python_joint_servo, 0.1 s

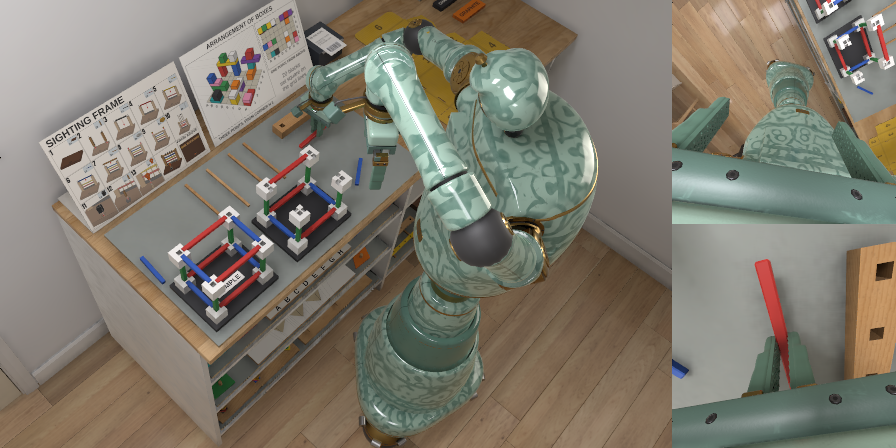R joints 28 67 -52 86 91 -77 -11, 369 -477 57, 1 0 -100, 75 -66 1, 11. L joints 151 25 -101 84 -93 141 -172, 326 123 674, -1 0 -100, 0 -100 0, 110. Torso joints 495. Base. Camera 508 889 1612, -10 -55 -83, -100 5 9
right.servo_j([0.486, 1.166, -0.915, 1.496, 1.582, -1.341, -0.197])
right.gripper.move(0.011)
left.servo_j([2.628, 0.441, -1.771, 1.465, -1.619, 2.468, -3.007])
left.gripper.move(0.110)
torso.move(0.495)
base.move(0.000, 0.000, 0.000)

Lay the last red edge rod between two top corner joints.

right.servo_j([0.528, 1.259, -0.894, 1.617, 1.676, -1.439, -0.128])
right.gripper.move(0.000)
